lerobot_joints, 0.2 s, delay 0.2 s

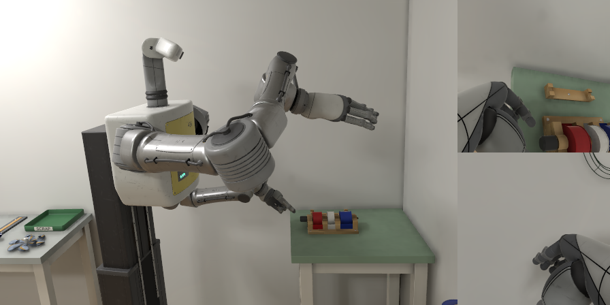R joints 81 53 -44 122 -135 81 -45, 612 -5 544, 46 76 -47, 86 -51 1, 104, tips 9 -10 133, 25 112 135, 7 113 135, -11 113 131. L joints -31 19 -3 133 -12 -68 138, 381 448 83, 81 -16 -56, 15 -87 47, 32, tips 13 -17 134, 17 -84 135, 7 -47 79, -11 -44 71. Torso joints 831. Base. Camera 605 -1111 732, -28 93 -24, 96 27 -8
{"right_j1.pos": 81.4, "right_j2.pos": 52.7, "right_j3.pos": -44.1, "right_j4.pos": 121.9, "right_j5.pos": -135.1, "right_j6.pos": 81.2, "right_j7.pos": -44.5, "right_grip.pos": 100, "right_thumb_x.pos": 8.8, "right_thumb_y.pos": -10.0, "right_thumb_z.pos": 133.1, "right_index_x.pos": 24.9, "right_index_y.pos": 112.2, "right_index_z.pos": 134.9, "right_middle_x.pos": 6.5, "right_middle_y.pos": 112.7, "right_middle_z.pos": 135.3, "right_ring_x.pos": -11.4, "right_ring_y.pos": 113.1, "right_ring_z.pos": 131.4, "left_j1.pos": -30.8, "left_j2.pos": 18.8, "left_j3.pos": -2.6, "left_j4.pos": 132.8, "left_j5.pos": -12.0, "left_j6.pos": -68.2, "left_j7.pos": 138.1, "left_grip.pos": 31, "left_thumb_x.pos": 13.1, "left_thumb_y.pos": -17.3, "left_thumb_z.pos": 133.9, "left_index_x.pos": 16.5, "left_index_y.pos": -84.3, "left_index_z.pos": 134.9, "left_middle_x.pos": 6.7, "left_middle_y.pos": -46.7, "left_middle_z.pos": 79.2, "left_ring_x.pos": -10.7, "left_ring_y.pos": -43.7, "left_ring_z.pos": 70.7, "t1.pos": 831.1, "forward.pos": 0.0, "left.pos": 0.0, "turn_left.pos": 0.0}

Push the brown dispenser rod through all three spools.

{"right_j1.pos": 81.3, "right_j2.pos": 52.6, "right_j3.pos": -44.2, "right_j4.pos": 121.7, "right_j5.pos": -135.3, "right_j6.pos": 81.0, "right_j7.pos": -44.6, "right_grip.pos": 100, "right_thumb_x.pos": 8.8, "right_thumb_y.pos": -9.9, "right_thumb_z.pos": 133.1, "right_index_x.pos": 24.9, "right_index_y.pos": 112.2, "right_index_z.pos": 134.9, "right_middle_x.pos": 6.5, "right_middle_y.pos": 112.7, "right_middle_z.pos": 135.4, "right_ring_x.pos": -11.4, "right_ring_y.pos": 113.0, "right_ring_z.pos": 131.4, "left_j1.pos": -35.1, "left_j2.pos": 19.5, "left_j3.pos": -2.0, "left_j4.pos": 139.9, "left_j5.pos": -11.0, "left_j6.pos": -70.8, "left_j7.pos": 137.6, "left_grip.pos": 34, "left_thumb_x.pos": 13.3, "left_thumb_y.pos": -14.6, "left_thumb_z.pos": 133.9, "left_index_x.pos": 16.6, "left_index_y.pos": -86.3, "left_index_z.pos": 134.9, "left_middle_x.pos": 6.7, "left_middle_y.pos": -47.2, "left_middle_z.pos": 79.9, "left_ring_x.pos": -10.6, "left_ring_y.pos": -43.7, "left_ring_z.pos": 70.8, "t1.pos": 831.9, "forward.pos": 0.1, "left.pos": 0.1, "turn_left.pos": 0.0}
